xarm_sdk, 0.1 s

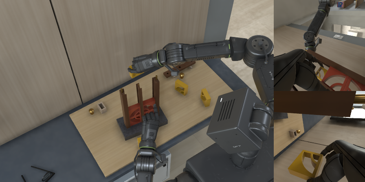R 637 -5 245, 77 0 -64, 0 100 0, 37, tips 13 5 104, 12 72 105, 5 38 53, -9 35 48, -18 34 44. L 453 48 153, 88 -35 -33, -11 52 -85, 61, tips 12 11 103, 13 -89 104, 5 -36 62, -9 -34 55, -18 -33 50. Base. Camera -170 422 1304, 53 -27 -80, -52 -85 -5
right.set_servo_cartesian([636.6, -5.2, 245.0, 179.7, 50.2, 179.9])
right.set_gripper_position(391)
right.move_thumb(12.5, 5.2, 104.4)
right.move_index(12.5, 72.2, 105.5)
right.move_middle(5.0, 37.7, 52.8)
right.move_ring(-8.6, 34.6, 47.8)
right.move_little(-18.0, 34.2, 43.8)
left.set_servo_cartesian([452.7, 47.8, 153.0, -111.1, 24.5, -120.6])
left.set_gripper_position(648)
left.move_thumb(12.4, 11.2, 102.8)
left.move_index(12.5, -89.3, 103.7)
left.move_middle(5.4, -36.5, 62.2)
left.move_ring(-8.7, -33.9, 55.2)
left.move_little(-17.7, -33.1, 49.9)
base.move(0.0, 0.0, 0.0)

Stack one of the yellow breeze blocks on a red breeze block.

right.set_servo_cartesian([605.2, -2.5, 309.3, 179.7, 50.1, 177.9])
right.set_gripper_position(229)
right.move_thumb(13.3, 24.9, 102.6)
right.move_index(13.5, 53.4, 103.5)
right.move_middle(5.0, 37.8, 52.7)
right.move_ring(-8.8, 34.8, 47.4)
right.move_little(-18.0, 35.2, 42.8)
left.set_servo_cartesian([454.0, 41.7, 170.5, -105.0, 14.3, -118.6])
left.set_gripper_position(647)
left.move_thumb(12.4, 10.5, 103.3)
left.move_index(12.5, -89.2, 103.7)
left.move_middle(5.4, -36.6, 61.8)
left.move_ring(-8.8, -34.0, 54.4)
left.move_little(-17.7, -33.1, 49.7)
base.move(-0.1, 0.0, 0.0)
